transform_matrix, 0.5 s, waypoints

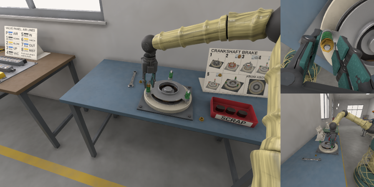R 775 -261 144, 0 -1 -100, -15 -99 1, 31. Base. Camera 133 -24 608, 75 -22 -62, -28 -96 0
matrix: 0.989 -0.150 -0.004 0.775 -0.150 -0.989 -0.008 -0.261 -0.003 0.009 -1.000 0.144; gripper: 0.031
base: 0.000 0.000 0.000

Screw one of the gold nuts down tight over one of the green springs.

matrix: 0.987 -0.158 -0.004 0.775 -0.158 -0.987 -0.007 -0.261 -0.003 0.008 -1.000 0.143; gripper: 0.000
